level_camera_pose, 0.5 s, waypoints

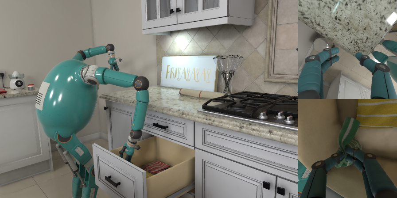R -193 678 1435, -43 88 22, 52 43 -74, 0, tips 0 -15 145, 12 2 145, -12 2 146. L -299 175 2105, 13 99 -6, -31 -2 -95, 40, tips 0 29 145, 12 -28 147, -12 -28 146. Base. Camera 1242, -1 19 98, 100 3 0
R452669609457588522552543426000t500500500i500500500m500500500 L425544776513599494469498405040t500500500i500500500m500500500 B500500500

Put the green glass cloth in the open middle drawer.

R461684594464590526555543428000t500521490i500486493m500486493
